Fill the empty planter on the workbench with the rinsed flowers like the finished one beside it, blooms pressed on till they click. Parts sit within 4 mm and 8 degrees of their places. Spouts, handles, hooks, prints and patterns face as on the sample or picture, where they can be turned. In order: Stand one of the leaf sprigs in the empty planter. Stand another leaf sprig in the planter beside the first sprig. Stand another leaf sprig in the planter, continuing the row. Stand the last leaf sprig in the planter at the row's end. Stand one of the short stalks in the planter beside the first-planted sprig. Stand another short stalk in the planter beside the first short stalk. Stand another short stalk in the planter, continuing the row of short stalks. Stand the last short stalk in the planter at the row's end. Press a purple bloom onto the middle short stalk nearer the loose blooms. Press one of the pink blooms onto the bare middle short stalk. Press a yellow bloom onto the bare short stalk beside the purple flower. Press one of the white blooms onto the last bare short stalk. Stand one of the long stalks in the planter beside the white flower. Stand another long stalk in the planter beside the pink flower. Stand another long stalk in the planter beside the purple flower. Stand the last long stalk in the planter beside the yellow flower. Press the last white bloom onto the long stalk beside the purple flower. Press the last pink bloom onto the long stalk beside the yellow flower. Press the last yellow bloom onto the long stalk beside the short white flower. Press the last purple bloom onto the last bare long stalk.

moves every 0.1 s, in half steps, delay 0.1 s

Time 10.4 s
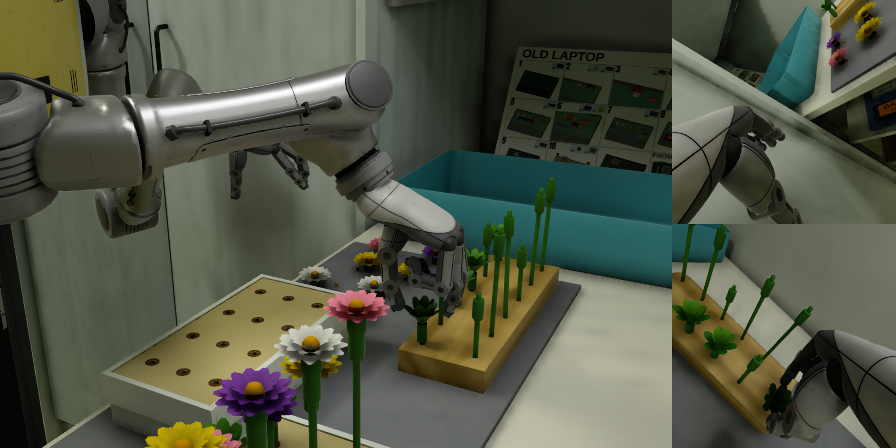C520 R525591443500600500595500470024t514522634i517578636m507547580r489544571e429534400 L470596568518592534402521495104t509510633i525388635m506387635r489387631e397614597

Rt500508499i500492499r500500497
Rt501507499m500500497r500500497
Rm500500497r500500497
Rt500507499m500500497r500500497
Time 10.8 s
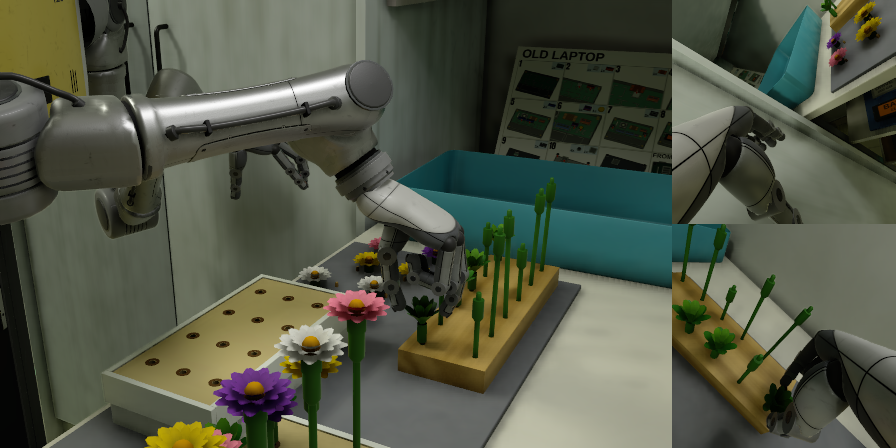C520 R525591443500600500595500470022t514523634i516576636m507547575r489544568e429535400 L470596568518592534402521495104t509510633i525388635m506387635r489387631e397614597

R499494502t500507499m500500497r500501497
R499482502
R499466502
R496450503t500506499
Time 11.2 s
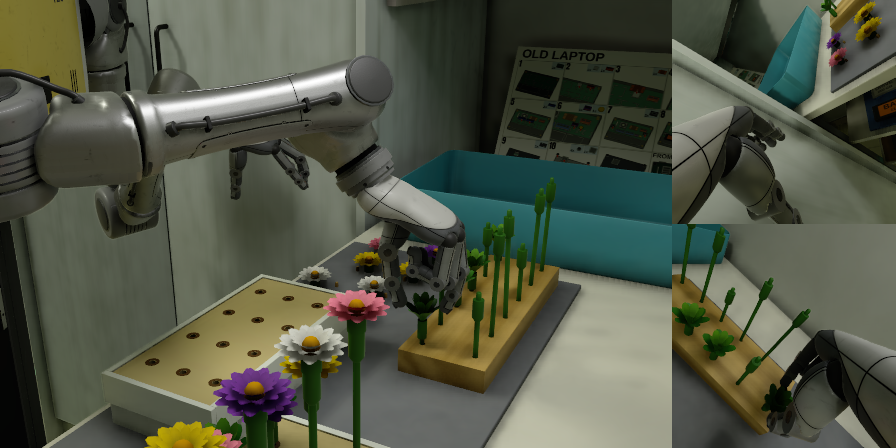C520 R525588443500600500595500470022t514524634i516575636m507547572r489545564e430533399 L470596568518592534402521495104t509510633i525388635m506387635r489387631e397614597

R493440501t500506499
R477434497500506500500t499506499
R457436488500514500500t499507499
R431444481500520500500t499507499
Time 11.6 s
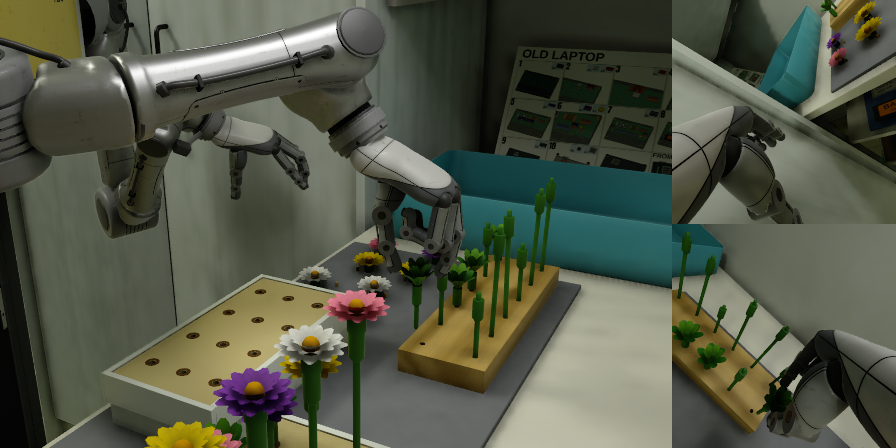C520 R522578442500600500594500467022t514524634i516575636m507547572r489545564e429528398 L470596569518592534402521495104t509510633i525388635m506387635r489387631e397614597

R411454475500526500500t499506499
R402464472499530502500t499506499
R400470471501532503500t499506499
R400476471501532503500t499506499
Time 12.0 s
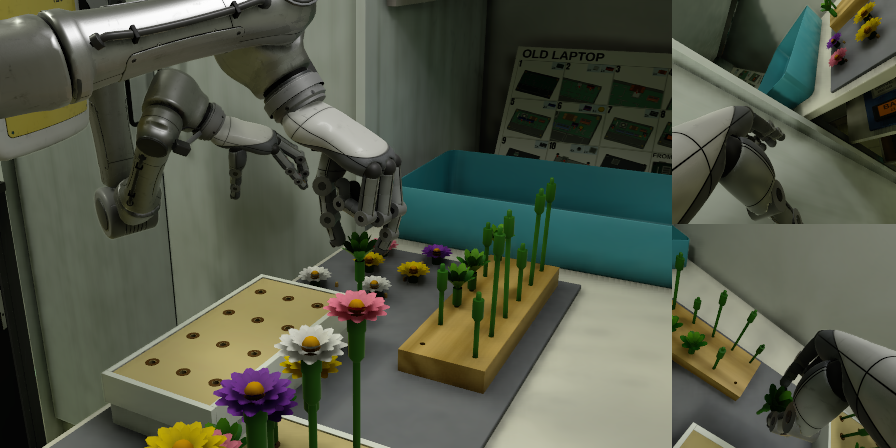C520 R505569437501600500587499450021t514524634i516575636m507547572r489545564e419521391 L470595568518592534402521495104t509510633i525388635m506387635r489387631e397614597

R398480470499530502500t499506499e441480475
R396484469499530502500t499506499
R396486469501532503500t499506499
R396490469501532503500t498506499
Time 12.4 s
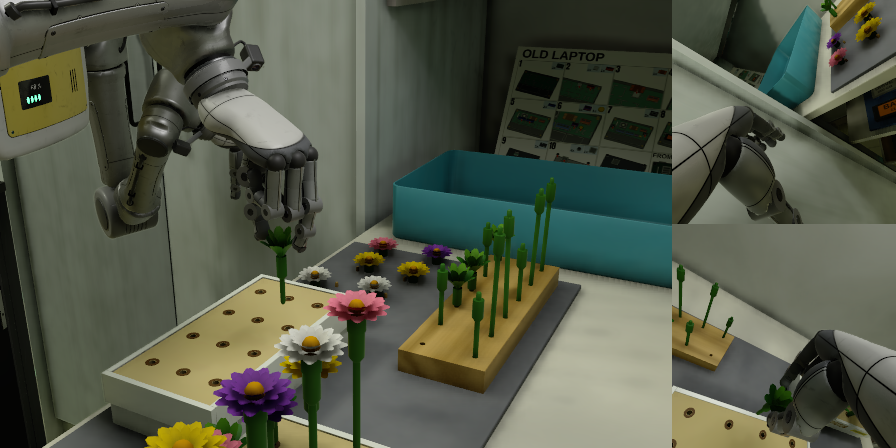C520 R484565430501600500574499432021t514524634i516575636m507547572r489545564e406516385 L470596568518592534402521495104t509510633i525388635m506387635r489387631e397614597

R398494470498532504500t498506499
R406498472498530504500t498506499
R416502475499526502500t498506499i501495499
R429506480501522503500t498506499
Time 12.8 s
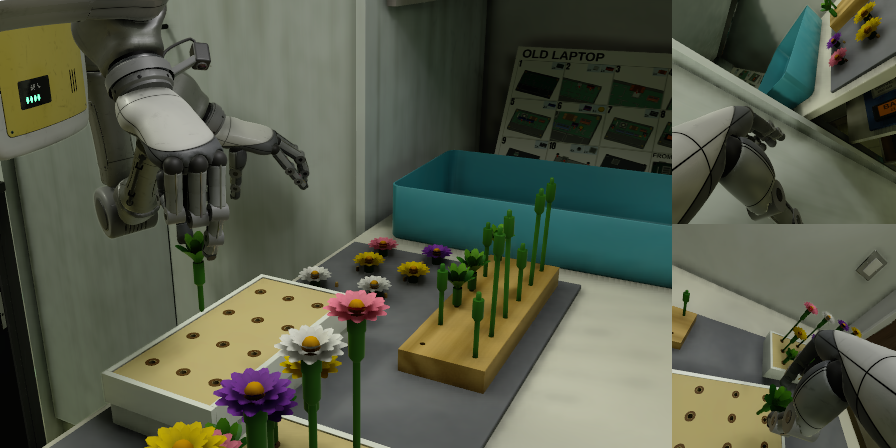C520 R465564424501600500558499418021t514524634i516575636m507547572r489545564e392509381 L470596568518592534402521495104t509510633i525388635m506387635r489387631e397614597

R444510486501518503500t498506499
R464514492501512503500t498506499
R480514496499506502500t498506499
R489510499t498506499
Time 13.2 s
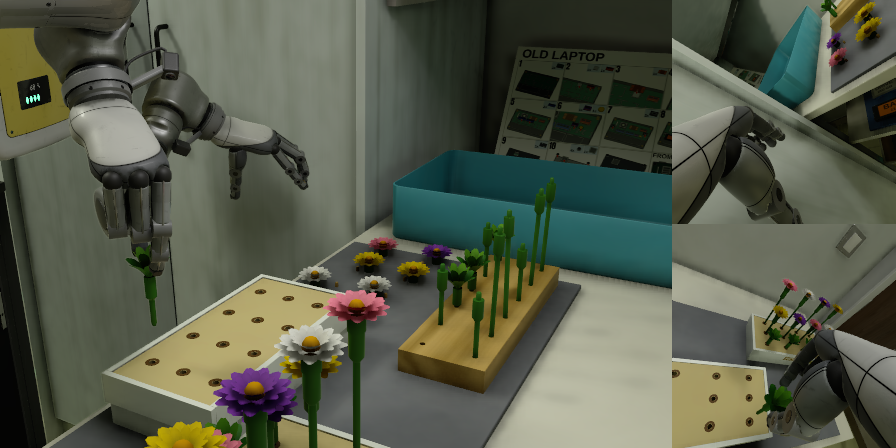C520 R454567420500600500548500412021t514524634i516575636m507547572r489545564e383506380 L470596568518592534402521495104t509510633i525388635m506387635r489387631e397614597

R495504502t498506499
Rt498506499
Rt498506499
Rt498506499
Rt498506499
R499500502t498506499
R497512505t498506499
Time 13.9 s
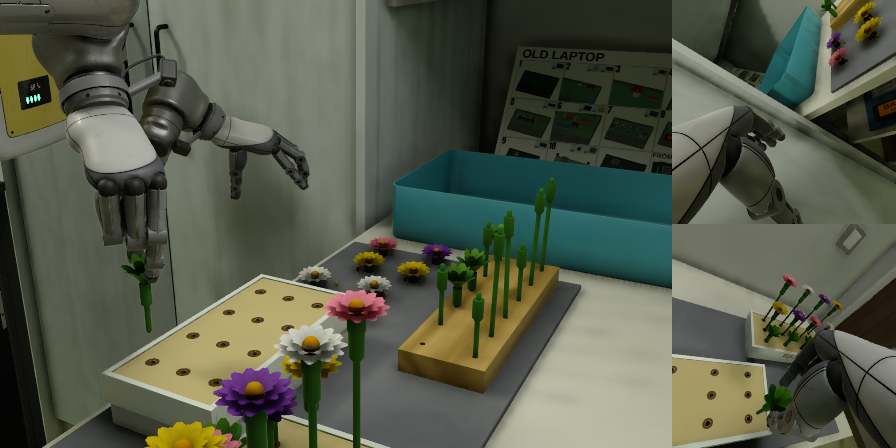C520 R454568420500600500548500412021t514524634i516575636m507547572r489545564e383506380 L470596568518592534402521495104t509510633i525388635m506387635r489387631e397614597

R496526507t498506499
R496532507t497506499
R498530504t497506499
R499520502t497506499
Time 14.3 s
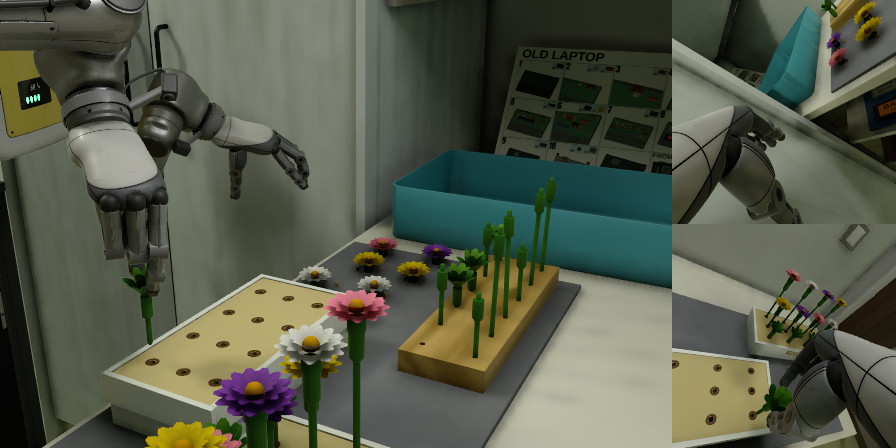C520 R454573421500600500548500412021t514524634i516575636m507547572r489545564e384508380 L470596568518592534402521495104t509510633i525388635m506387635r489387631e397614597

R498512504t497506499
R498506504t497506499
R498506504t497506499
R499506502t497506499
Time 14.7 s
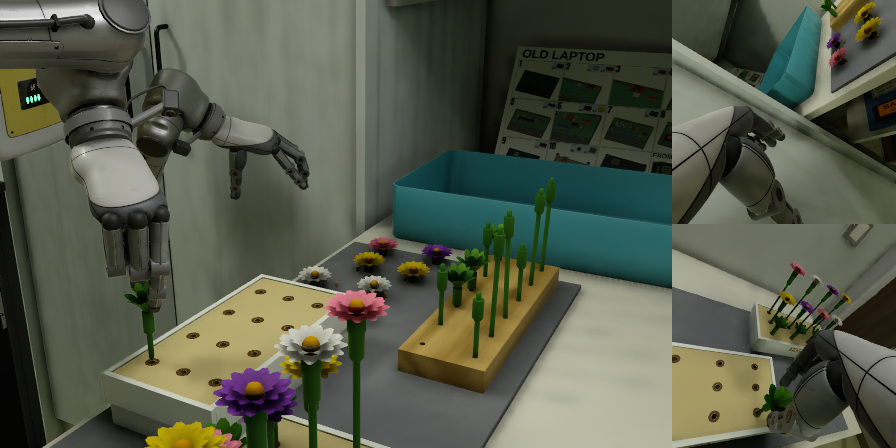C520 R454576421500600500548500412021t514524634i516575636m507547572r489545564e385510380 L470596568518592534402521495104t509510633i525388635m506387635r489387631e397614597

R499506502t497506499
Rt497506498
Rt497506498
Rt497506499
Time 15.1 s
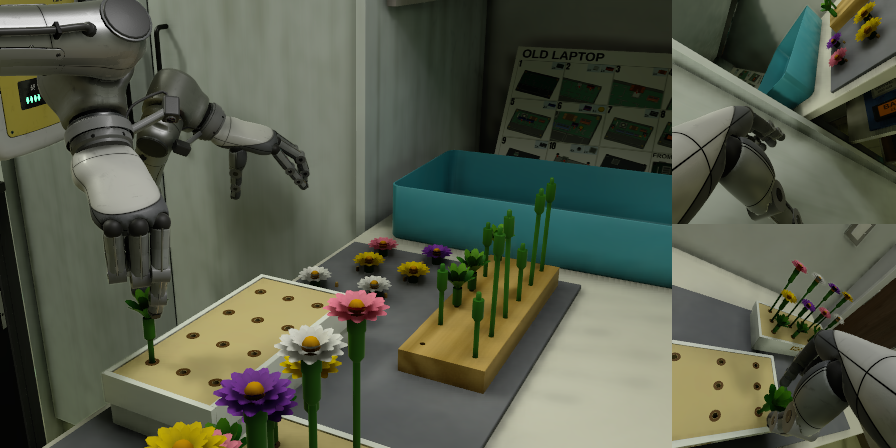C520 R454578421500600500548500412021t514524634i516575636m507547572r489545564e385511380 L470596568518592534402521495104t509510633i525388635m506387635r489387631e397614597

Rt497506499
Rt497506499
R497508501503500499500t497506499
R496518498505500498500t497506499
R496522498t497506499
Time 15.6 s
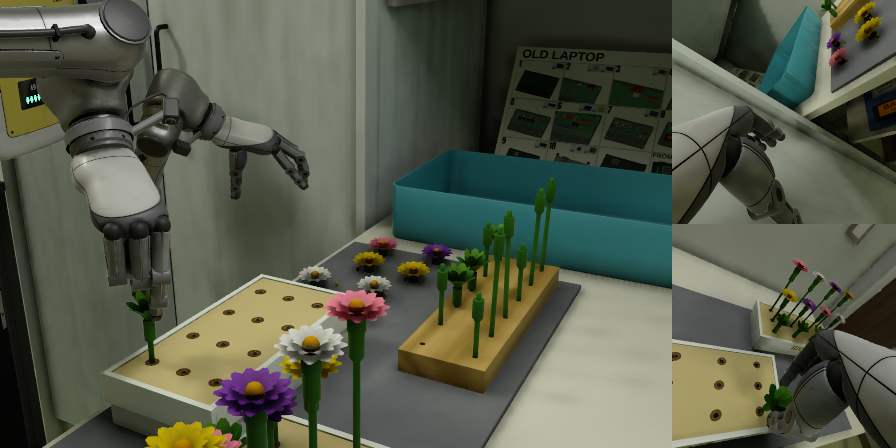C520 R454579421500600501548501412021t514524634i516575636m507547572r489545564e384511380 L470596569518592534402521495104t509510633i525388635m506387635r489387631e397614597

R497520501t497506499
R498514504t497506499
R498508504t498504499i501496499
Rt499501500i500499500
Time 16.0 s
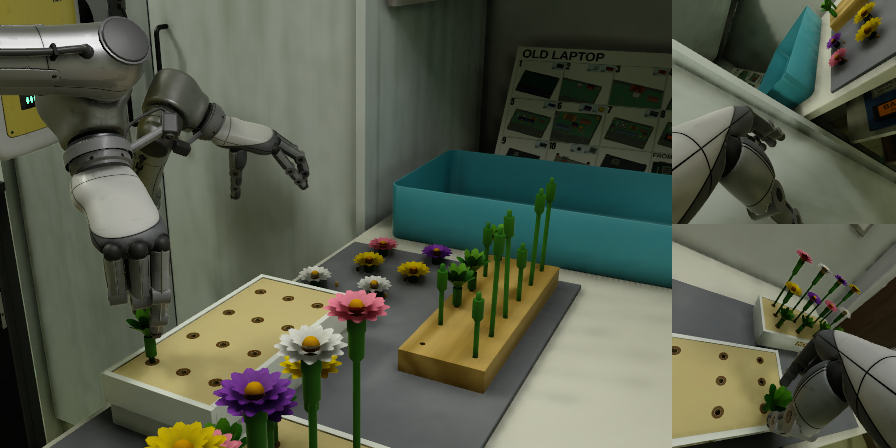C520 R453583420500600502548502412021t514524634i516575636m507547572r489545564e383513380 L470596568518592534402521495104t509510633i525388635m506387635r489387631e397614597

Rt500499500i500501500
hold
R499498502t500499500i500501500
Rt500499500i500501500
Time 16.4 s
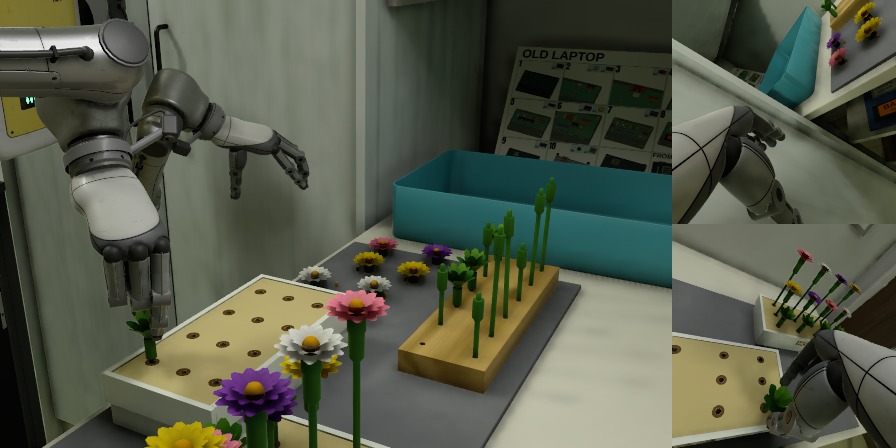C520 R453583420500600502548502412023t514523634i516576636m507547572r489545564e383513380 L470596568518592534402521495104t509510633i525388635m506387635r489387631e397614597

Rt500497500i500503500
Rt499495500i500507500m500500502r500499502
Rt499494500i500507500m500500505r500499504
Rt500497500m500500506r500499505
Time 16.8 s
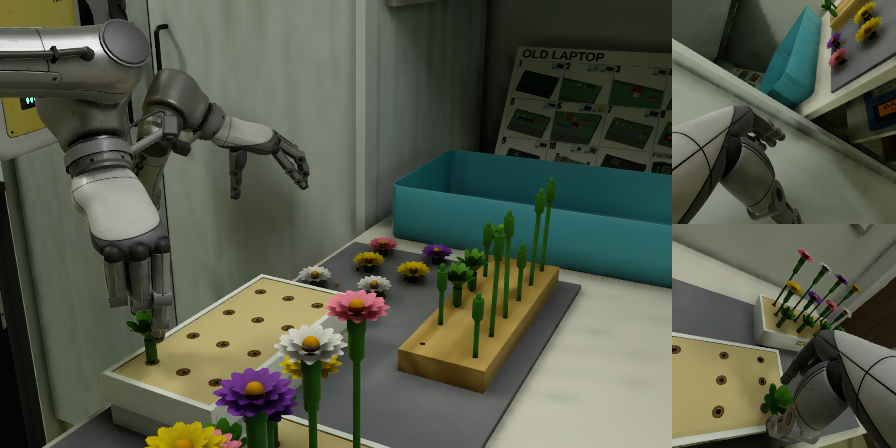C520 R453583420500600502548502412029t513519634i516581636m507547573r489544565e383513380 L470596568518592534402521495104t509510633i525388635m506387635r489387631e397614597

Rm500500505r500500505
Rm500500503r500500503
Rr500500502
Rm500500501
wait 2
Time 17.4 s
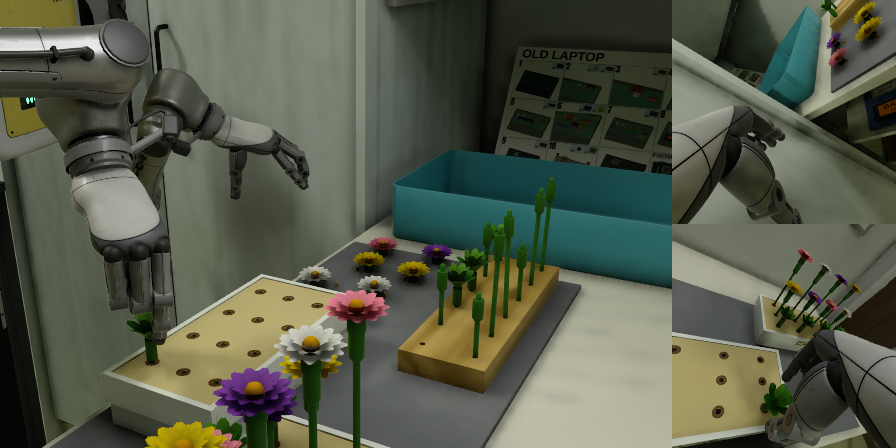C520 R453583420500600502548502412033t513517634i516584636m507547580r489544571e383513380 L470596568518592534402521495104t509510633i525388635m506387635r489387631e397614597

R499480502
R500460504
R512446511501498498500
R529446522501494498500
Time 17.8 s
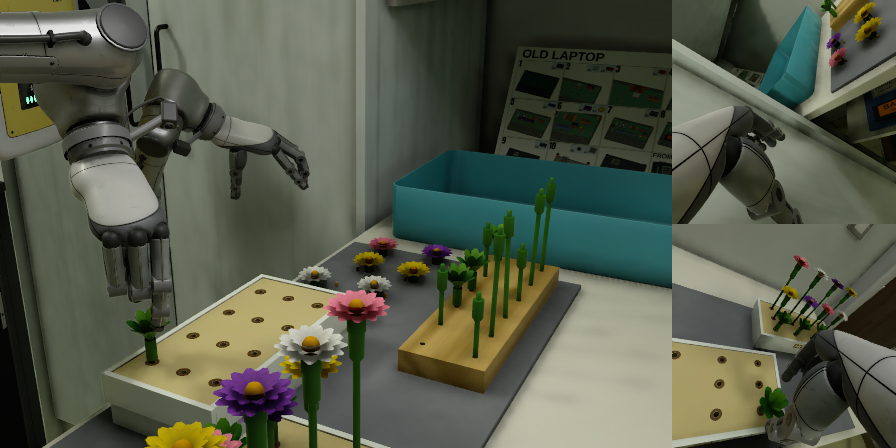C520 R454578421501600502548502412033t513517634i516584636m507547580r489544571e383511380 L470596568518592534402521495104t509510633i525388635m506387635r489387631e397614597

R557458538500488500500
R581472553499482502500
R594484562498480499500
R595490565498478499500
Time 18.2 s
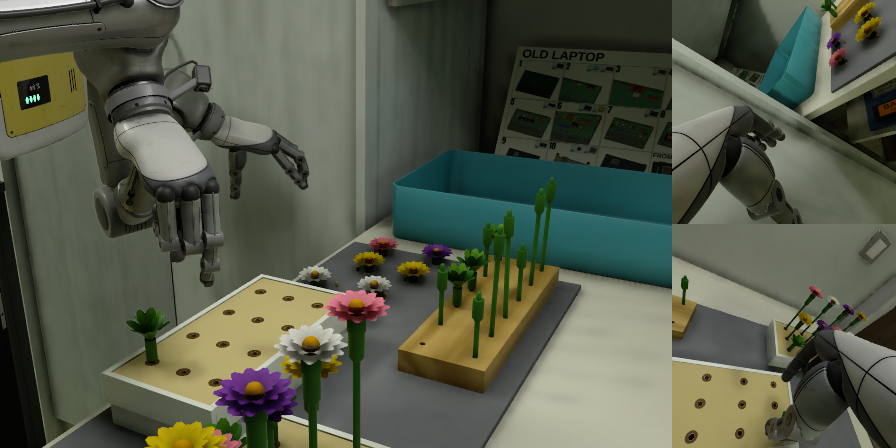C520 R467571429500600503556502417033t513517634i516584636m507547580r489544571e394514381 L470596568518592534402521495104t509510633i525388635m506387635r489387631e397614597

R593496564498478499500
R591498563499480497500
R592502561499480497500
R594502562499480497500
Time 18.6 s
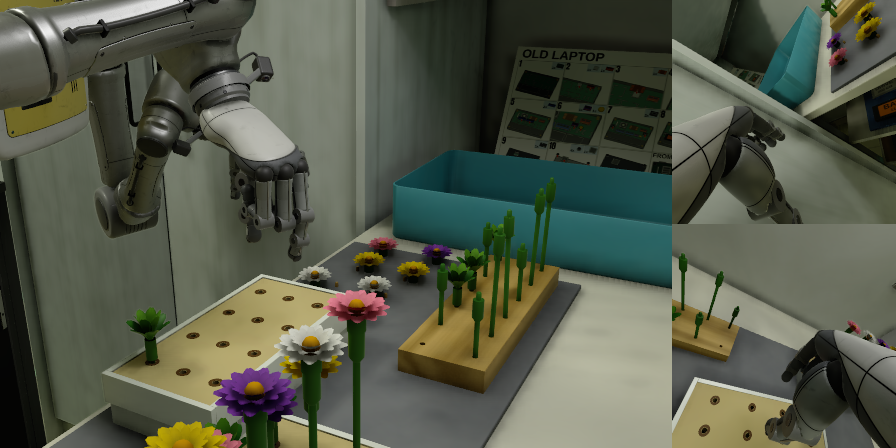C520 R486570441500600502568501427033t513517634i516584636m507547580r489544571e415521389 L470596568518592534402521495104t509510633i525388635m506387635r489387631e397614597

R596506563499478497500
R594506562499478497500
R592508561499478497500
R592510561499480497500
